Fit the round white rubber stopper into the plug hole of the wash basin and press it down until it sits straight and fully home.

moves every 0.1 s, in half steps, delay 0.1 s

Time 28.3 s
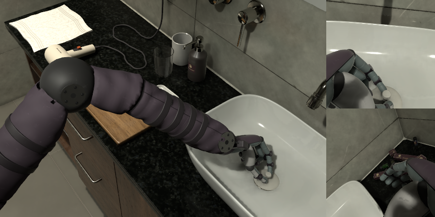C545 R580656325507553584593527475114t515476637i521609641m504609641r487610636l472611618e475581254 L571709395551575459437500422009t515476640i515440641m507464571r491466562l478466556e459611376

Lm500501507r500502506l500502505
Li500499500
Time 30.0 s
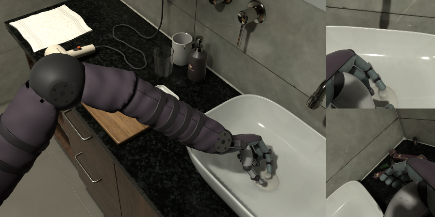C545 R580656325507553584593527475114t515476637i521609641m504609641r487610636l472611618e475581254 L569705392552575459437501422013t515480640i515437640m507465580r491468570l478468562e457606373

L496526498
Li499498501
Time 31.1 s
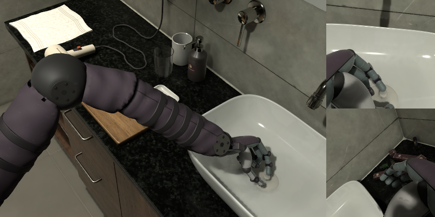C545 R580656325507553584593527475114t515476637i521609641m504609641r487610636l472611618e475581254 L569706392552575459437501422013t515480640i515438640m507465580r491468570l478468562e457607373

L480404495t500518500i498470499
L454386485i502491499
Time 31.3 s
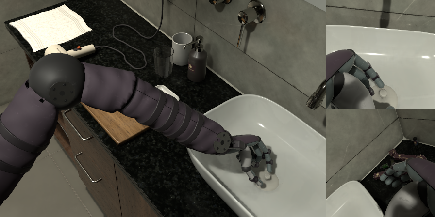C545 R580656325507553584593527475114t515476637i521609641m504609641r487610636l472611618e475581254 L568702391551575459437500422035t515491640i513417641m507465580r491468570l478468562e454603370

L429380476i502504500
L411382471t500501500i502508500
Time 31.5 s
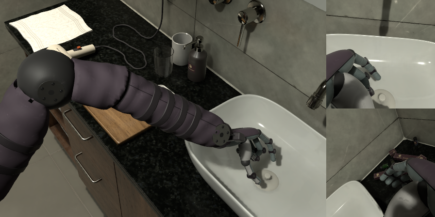C545 R580656325507553584593527475114t515476637i521609641m504609641r487610636l472611618e475581254 L565693390552575459437501422045t515498640i514412641m507465580r491468570l478468562e449597366

L403384467
L405394469
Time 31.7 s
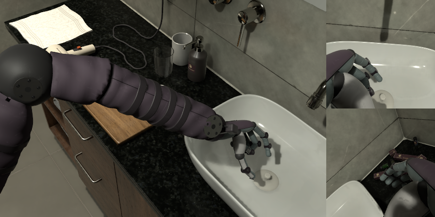C545 R580656325507553584593527475114t515476637i521609641m504609641r487610636l472611618e475581254 L558684388552575459437501422043t515499640i515417641m507465580r491468570l478468562e441591362

L413404470
L427420476
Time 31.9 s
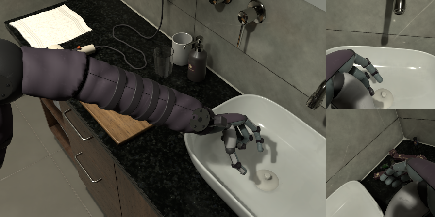C545 R580656325507553584593527475114t515476637i521609641m504609641r487610636l472611618e475581254 L551676386552575459437501422043t515499640i515417641m507465580r491468570l478468562e433587357

L441436480
L462458487
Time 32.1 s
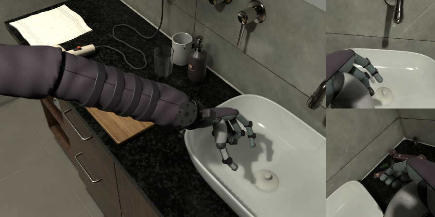C545 R580656325507553584593527475114t515476637i521609641m504609641r487610636l472611618e475581254 L546670384552575459438501422043t515499640i515417641m507465580r491468570l478468562e427584354

hold
hold
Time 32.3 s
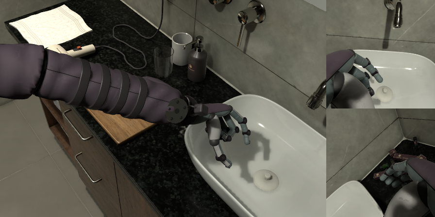C545 R580656325507553584593527475114t515476637i521609641m504609641r487610636l472611618e475581254 L543667383552575459437500422043t515499640i515417641m507465580r491468570l478468562e424583352

hold
hold
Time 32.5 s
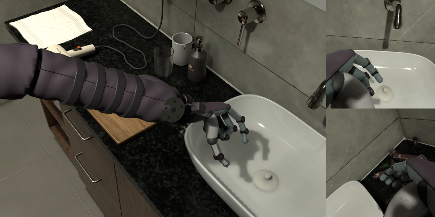C545 R580656325507553584593527475114t515476637i521609641m504609641r487610636l472611618e475581255 L542666383551575459437500422043t515499640i515417641m507465580r491468570l478468562e424583352

hold
hold
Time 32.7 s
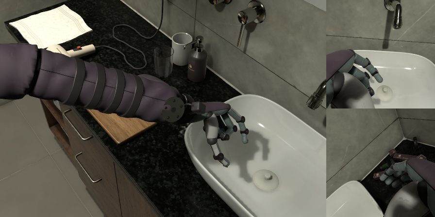C545 R580656325507553584593527475114t515476637i521609641m504609641r487610636l472611618e475581255 L542666383551575459437500422043t515499640i515417641m507465580r491468570l478468562e424583352

hold
hold
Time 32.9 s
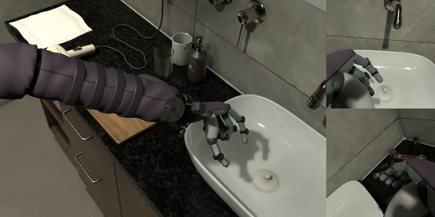C545 R580656325507553584593527475114t515476637i521609641m504609641r487610636l472611618e475581255 L542666383551575459437500422043t515499640i515417641m507465580r491468570l478468562e424583352

hold
hold
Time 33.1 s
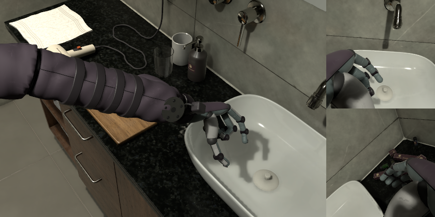C545 R580656325507553584593527475114t515476637i521609641m504609641r487610636l472611618e475581255 L542666383551575459437500422043t515499640i515417641m507465580r491468570l478468562e424583352

hold
hold
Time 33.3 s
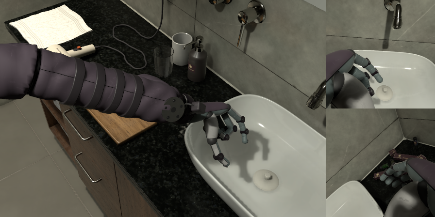C545 R580656325507553584593527475114t515476637i521609641m504609641r487610636l472611618e475581255 L542666383551575459437500422043t515499640i515417641m507465580r491468570l478468562e424583352

done
